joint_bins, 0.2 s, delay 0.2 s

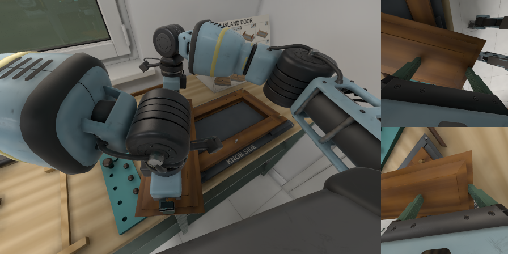R joints 122 15 -86 65 97 -94 -27, 606 -78 100, -9 9 -99, 97 -23 -10, 110. L joints 136 9 -96 119 -82 83 6, 343 -15 102, 8 4 -100, -97 24 -7, 110. Torso joints 362. Base. Head -17 49. Camera 205 -23 440, 63 -19 -75, -29 -96 0

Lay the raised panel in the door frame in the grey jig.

128 128 128 128 128 128 129 254 128 129 128 129 128 128 128 255 128 132 113 110 128 128
